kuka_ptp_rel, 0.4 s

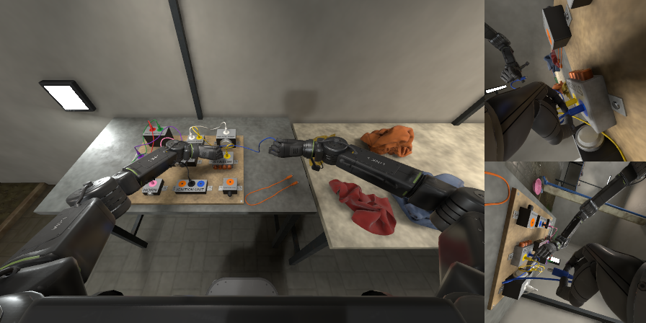R joints 58 55 -75 96 -26 30 23, 568 -116 187, 78 49 -39, -47 87 16, 1, tips 13 29 90, 16 47 91, 5 38 52, -9 35 47, -18 35 43. L joints 55 30 -70 52 -38 45 13, 657 109 65, 78 -42 -46, 48 88 0, 0, tips 16 -28 91, 16 -46 93, 6 -37 56, -9 -35 50, -19 -34 45. Torso joints 820. Base. Head 0 50. Camera 132 -1 621, 64 0 -77, 0 -100 0

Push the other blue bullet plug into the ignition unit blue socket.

R: PTP_REL {A1 1.55, A2 -3.15, A3 -3.35, A4 3.31, A5 -2.70, A6 -7.29, A7 3.07}
R: GRIP(0.0)
L: PTP_REL {A1 0.02, A2 3.03, A3 -0.57, A4 5.09, A5 -0.36, A6 -1.67, A7 2.13}
L: GRIP(3.6)
L: SET_thumb({thumb_x 0.0, thumb_y 5.5, thumb_z 2.0})
L: SET_index({index_x -0.8, index_y -5.7, index_z 1.5})
L: SET_middle({middle_x 0.0, middle_y 0.0, middle_z -1.4})
L: SET_ring({ring_x 0.1, ring_y 0.1, ring_z -1.4})
L: SET_little({little_x -0.2, little_y 0.0, little_z -1.0})
